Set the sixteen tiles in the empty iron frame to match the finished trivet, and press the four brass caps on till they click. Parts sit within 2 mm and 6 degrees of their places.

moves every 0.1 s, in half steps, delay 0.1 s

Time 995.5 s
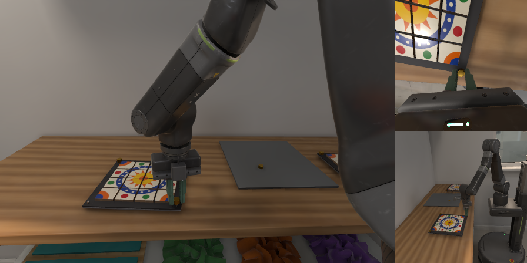C520 R489589365501600500597499526017e523458319

hold
R504498500
hold
R502498500
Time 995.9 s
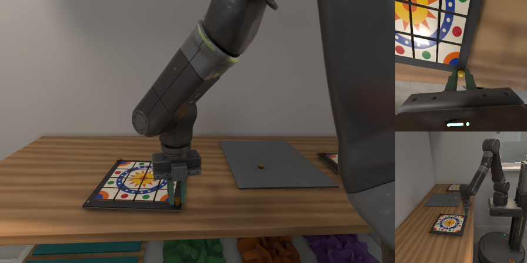C520 R489589365501600500597499526017e524458319

hold
R502502500
R502504500
R502508500
R502508500
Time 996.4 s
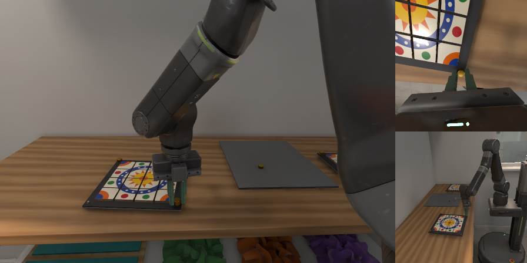C520 R489590365501600500597499526017e523458320

hold
hold
R502506500
R502512500
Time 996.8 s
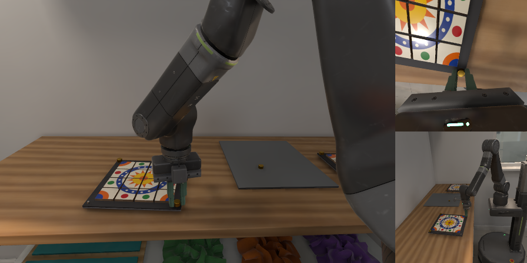C520 R489591365501600500597499526017e522459320

R502512500
R502512500
hold
R502512500
hold
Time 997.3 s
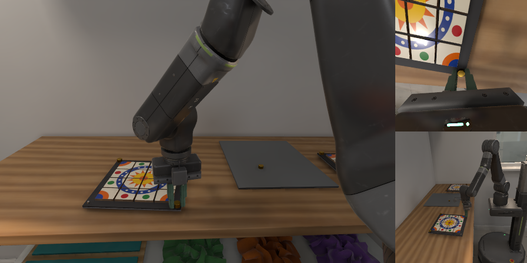C520 R489592365501600500597499526017e522459321

hold
R502502500
R502494500
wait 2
R502496500500500502510
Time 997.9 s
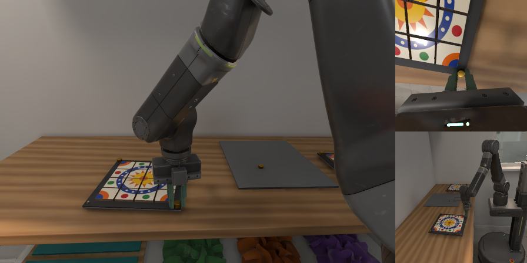C520 R489592365501600500597499526017e522459320

R502498500
hold
hold
hold
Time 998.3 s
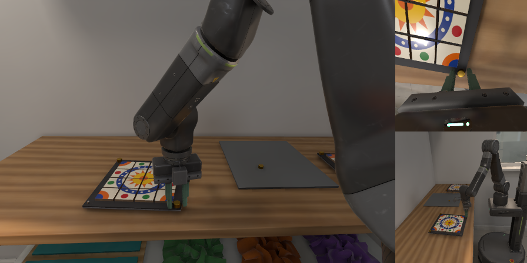C520 R489592365500600500597500526027e522459321

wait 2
R504484500
R508468503500504500500
R528464521500516500500
R551470541500528500500
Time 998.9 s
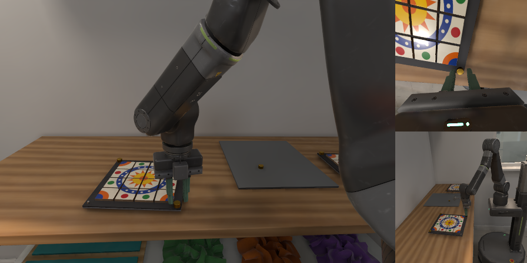C520 R490588366500600500597500524027e524458319

R573482557500534500500
R582490566502534500500
R588496569500534498500
R588498569500534498500
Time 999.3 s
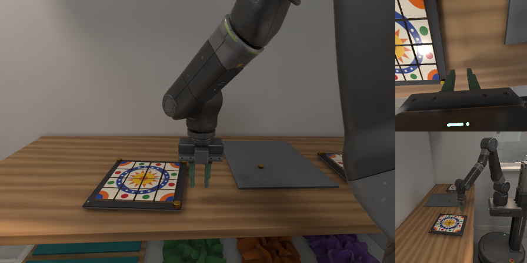C520 R505584379500600500600500500027e532456323

R588500569500536500500
R588500569502536500500
R588498571502534498500
R588500569502534498500
